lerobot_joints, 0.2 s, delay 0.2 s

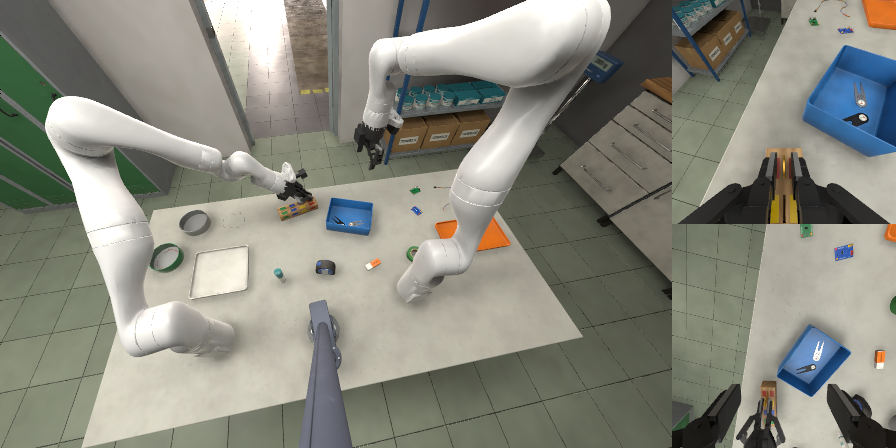R joints -11 17 -21 97 2 64 89, 474 -266 264, 5 8 -100, -99 -16 -6, 85. L joints -4 54 -43 104 -12 10 74, 507 -45 81, 10 -64 -76, -99 -16 0, 15. Camera -94 -17 811, 51 -13 -85, -24 -97 0
{"right_j1.pos": -10.5, "right_j2.pos": 16.8, "right_j3.pos": -20.9, "right_j4.pos": 96.6, "right_j5.pos": 2.1, "right_j6.pos": 64.4, "right_j7.pos": 88.9, "right_grip.pos": 100, "left_j1.pos": -3.7, "left_j2.pos": 53.6, "left_j3.pos": -42.7, "left_j4.pos": 104.3, "left_j5.pos": -12.0, "left_j6.pos": 9.7, "left_j7.pos": 73.7, "left_grip.pos": 18}

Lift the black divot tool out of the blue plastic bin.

{"right_j1.pos": -10.5, "right_j2.pos": 16.8, "right_j3.pos": -20.9, "right_j4.pos": 96.6, "right_j5.pos": 2.1, "right_j6.pos": 64.4, "right_j7.pos": 88.9, "right_grip.pos": 100, "left_j1.pos": -4.2, "left_j2.pos": 50.7, "left_j3.pos": -43.0, "left_j4.pos": 104.3, "left_j5.pos": -12.5, "left_j6.pos": 12.1, "left_j7.pos": 72.5, "left_grip.pos": 33}
